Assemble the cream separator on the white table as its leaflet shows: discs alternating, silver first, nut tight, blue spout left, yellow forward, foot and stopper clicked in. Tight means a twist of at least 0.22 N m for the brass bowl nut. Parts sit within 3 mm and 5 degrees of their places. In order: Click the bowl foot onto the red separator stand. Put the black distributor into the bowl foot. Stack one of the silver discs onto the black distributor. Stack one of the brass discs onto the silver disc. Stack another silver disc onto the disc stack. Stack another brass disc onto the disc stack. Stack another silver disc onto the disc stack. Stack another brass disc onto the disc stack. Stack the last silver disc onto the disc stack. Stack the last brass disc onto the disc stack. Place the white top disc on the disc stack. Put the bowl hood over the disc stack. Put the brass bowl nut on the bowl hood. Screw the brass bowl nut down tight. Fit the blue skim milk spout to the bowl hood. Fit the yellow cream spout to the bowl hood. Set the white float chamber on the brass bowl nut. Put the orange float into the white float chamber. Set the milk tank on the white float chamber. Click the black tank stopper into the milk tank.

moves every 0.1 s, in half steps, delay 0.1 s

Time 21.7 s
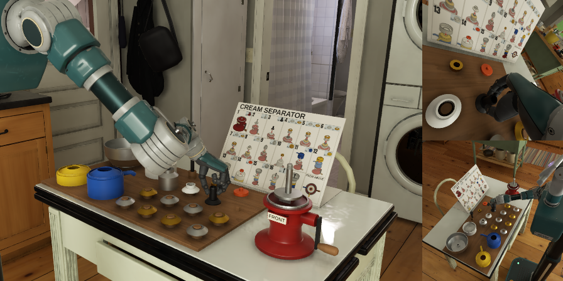C516 R504626559500600500596500527017t515529624i523561625m506561625r490540561l479540555e473565469

hold
Rr500501497l500501498
hold
hold
Rr500501498l500501498
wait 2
R501472496r499501499
R504444491
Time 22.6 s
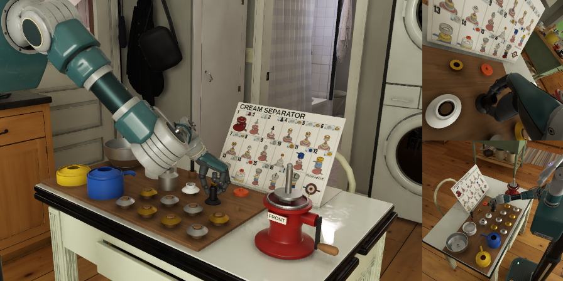C516 R504626559500600500596500527017t515529624i523561625m506561625r490542557l478541551e473565469

R514426477500504500500e528466476
R526418463500506498500e532454465
R534414453500508500500
R535416447500508500500
R536420444500508500500
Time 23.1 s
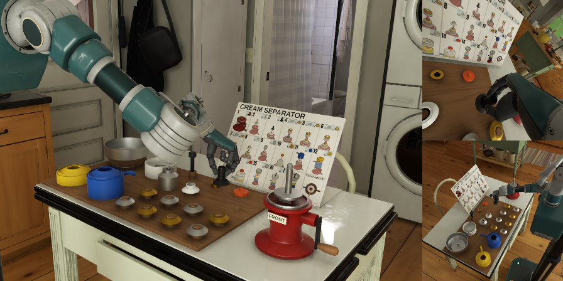C516 R511605550500600501598500522017t515529624i523561625m506561625r489543556l478541551e480555461

R540424442498508500500
R542424441498510500500
R541428439500510500500
R545430437500510500500
R545434437500510500500e513402451
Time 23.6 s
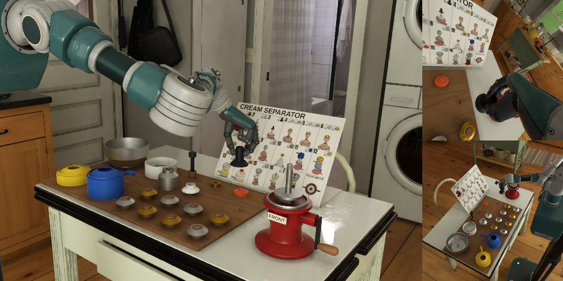C516 R523585533500600500599500513017t515529624i523561625m506561625r489543556l478541551e485537448

R540442444500510498500e510396457
R537452448500508498500e508384468
R536458453500506500500e509340484
R539460450500508500500
R544458441500512498500
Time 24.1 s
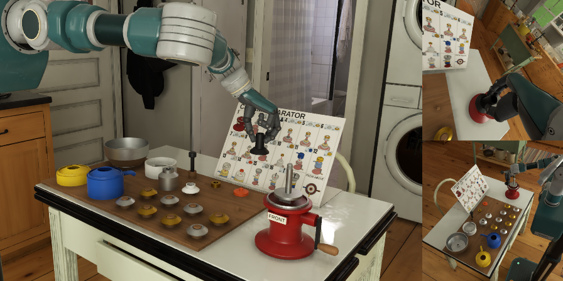C516 R534574519500600500600500506017t515529624i523561625m506561625r489543556l478541551e488505439

R546468432500512498500
R549480428500510498500e480430500
R543500437500510500500e487462498
R532514453500508500500
R519516472t500507498
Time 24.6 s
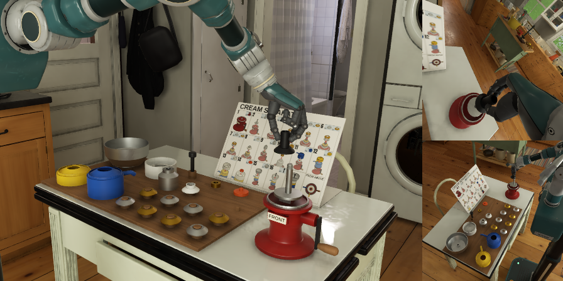C516 R548569501500600500600500495017t515529624i523561625m506561625r489543556l478541551e485478440

R508512486
R499506494
hold
hold
hold
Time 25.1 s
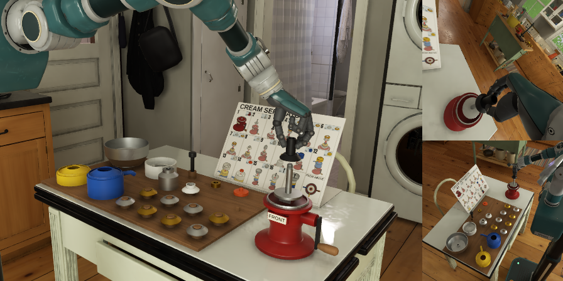C516 R550571498501600500600499494017t514529623i523561625m506561625r489543556l478541551e485479439

hold
R498518498500502500500
R500538498
R500548498
R498546498
R496548499
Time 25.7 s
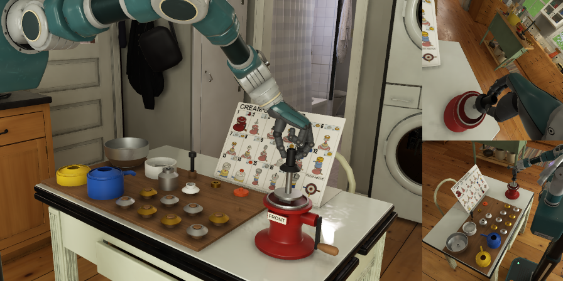C516 R550579498500600500600500494017t514529623i523561625m506561625r489543556l478541551e486485439

R496548499
R496544501
R498540498
R498532498
R496522499
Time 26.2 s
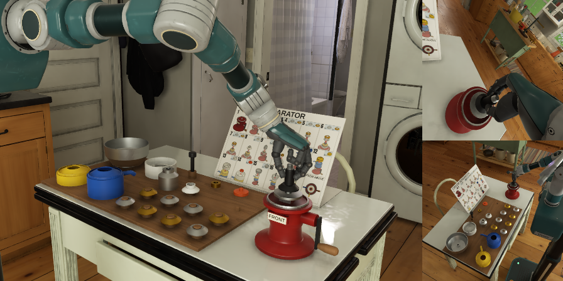C516 R550592498500600500600500494017t514529623i524561625m506561625r489543556l478541551e488497438

R496510499
hold
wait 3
Rt501503500i500498500m500498500
R498500498500498500500t500499500i500499500m500499500
Ri500501500m500501500
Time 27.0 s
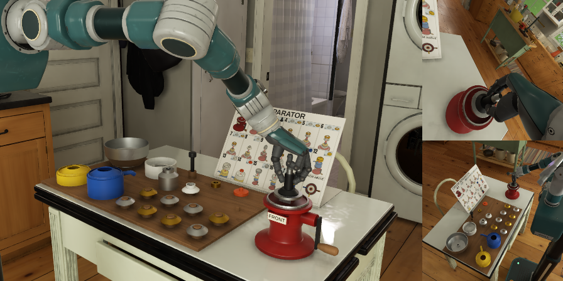C516 R550594498501600500600499494018t514529624i524562625m506562625r489543556l478541551e488500438

R496496501500500500500t500499500i500502500m500502500
R496476501t500498500i500503500m500503500
R496450501t500497500i500503500m500503500
R494426501t500491500i500510500m500510500r500499502l500500502
R491412504t501486500i500515500m500515500r500498506l500499503
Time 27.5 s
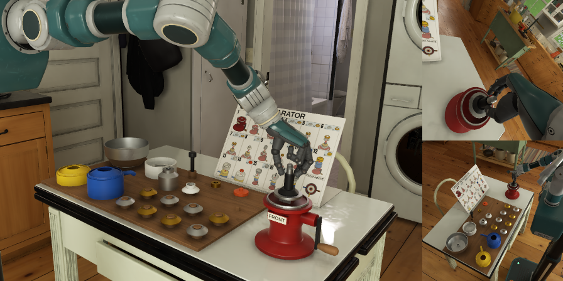C516 R550587498500600500600500494024t514525624i524565625m506565625r489543556l478541551e488495439

R481408506500502500500t501482500i500519500m500519500l501498506
R468414504t501481501i500519500m500519500r500499503e476416504
R450442503500502500500i500514500m500515500r500500502l500500503e476432504
R434476506500504500500t500493500r500500502l500500502
R424518508
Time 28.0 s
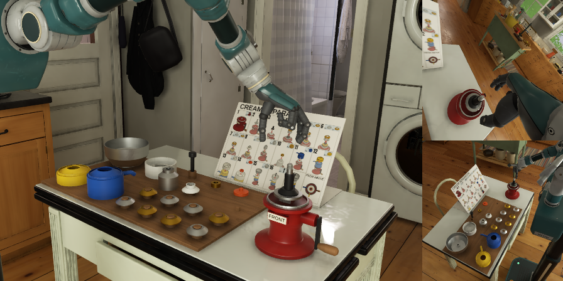C516 R542567499501600500600499492074t515502625i524591626m506591625r490541562l478540557e483473440

R420550507500504502500r500500502l501499502
R420570507500504502500r500500502
R426578508500504500500
R430582507500504500500r500500502l500500501
R432584507498504500500
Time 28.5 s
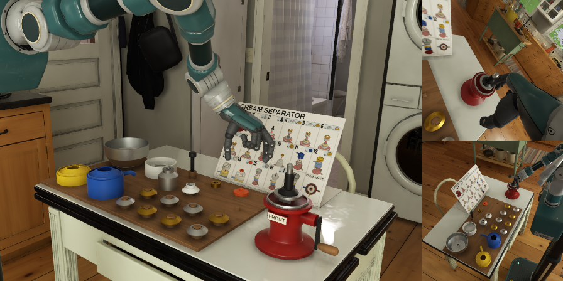C516 R523581501501600500599499489076t515501624i524592626m506593625r490540565l479539559e485481438

R436586506
R438590506500504500500
R438590506
R440588505500504500500
R446586504
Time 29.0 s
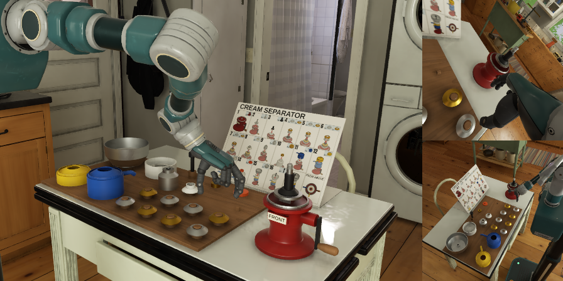C516 R504607503500600500599500485076t515501624i524592626m506593625r490540566l478539560e488509438

R450580505500502500500
R458566502500502500500
R468550502
R480532502
R488518500
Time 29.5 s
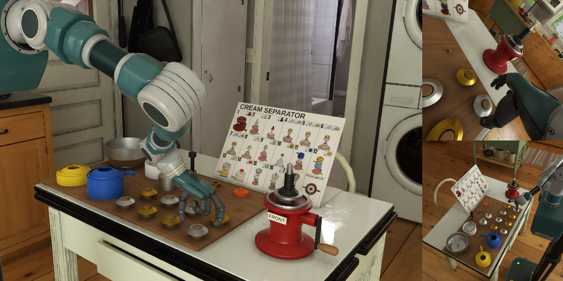C516 R493625504500600500599500483076t515501624i524592626m506593625r490540566l478539560e482532439

R492508500
hold
hold
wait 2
R498512500t500507500i500495500m500494500
R496522503t500512500i500490500m500489500
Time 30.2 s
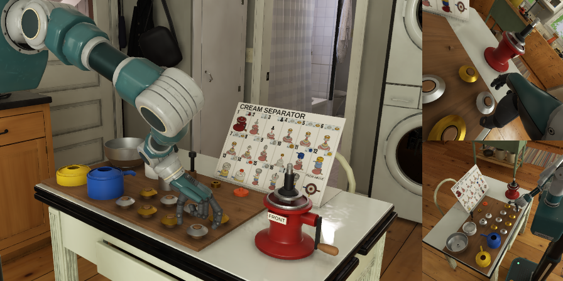C516 R492627504500600500599500483076t515501624i524592626m506593625r490540566l478539560e481535439

R496524501i500489500m500488500
R498518500t500504500i500499500m500499500r500500499l501500499
Rt500504500i500499500m500499500r500500497l501500498
Rt500499500r501500500l501500500
Rt500503500i500496500m500496500r500500499l500500499
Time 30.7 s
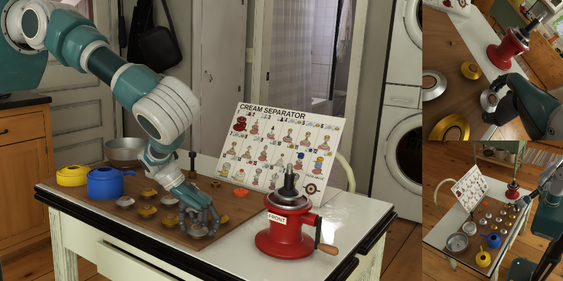C516 R492632504500600500599500483056t515512624i524584626m506584625r490540565l479539559e480538439

Rm500496500r500500498l500501498
Rt500503500i500497500l500500498
Rt500504500i500497500m500497500r500500497l500501498
Rr500501498l500501498
Rt500505500r500501498
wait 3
R498486500
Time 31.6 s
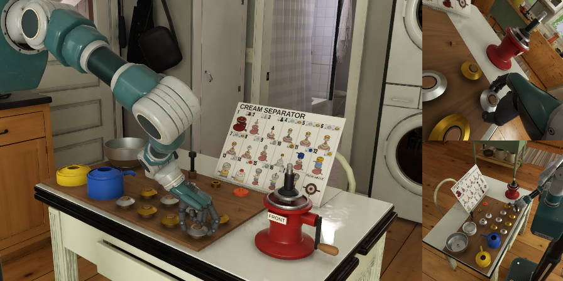C516 R492631505500600500599500483052t515513625i524580626m506581626r490541561l478540555e480538439

R498470500t500503500
R500460498
R504454497
R516436499t501504500
R530420498t501505499
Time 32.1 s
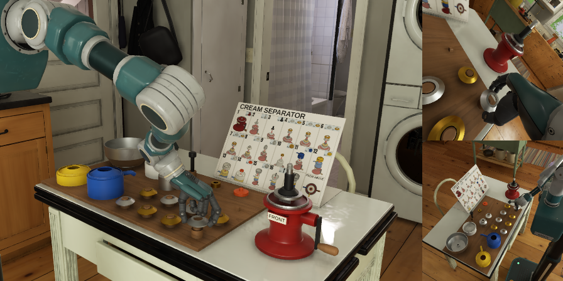C516 R493624504500600500599500483053t515513625i524580626m506581626r490541561l478540555e482532438

R542414496500498500500
R550414495500496500500
R556414496500496500500t500503500
R558416495500496500500t500502500
R562420494i499499499r500500501l501499501
